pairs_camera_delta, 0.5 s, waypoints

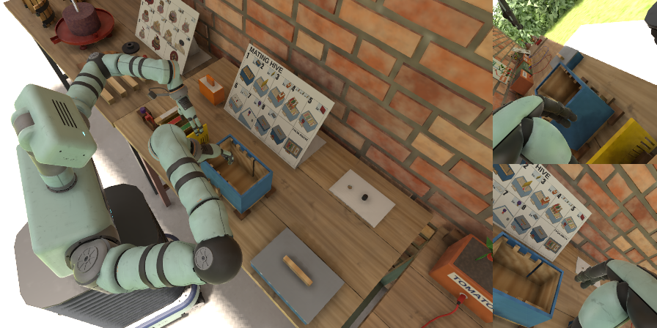R -96 4 908, 0 53 85, 91 -35 22, 81, tips 13 -10 103, 18 89 104, 3 90 105. L -199 -137 1156, 0 54 84, -68 -62 40, 74, tips 13 4 104, 18 -82 105, 3 -83 105. Base. Camera 1071, 0 -53 -85

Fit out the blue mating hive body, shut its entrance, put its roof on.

R: position x=+75 y=+83 z=-29 rotation rx=+0.3 ry=+4.6 rz=+7.0 | L: position x=+0 y=+7 z=+10 rotation rx=+0.4 ry=+0.0 rz=+0.1 grip=-46 thumb thumb_x=+0 thumb_y=-25 thumb_z=+0 index index_x=+0 index_y=+24 index_z=+0 middle middle_x=+0 middle_y=+23 middle_z=+0 | base forward=+0 left=+0 turn_left=+0.0
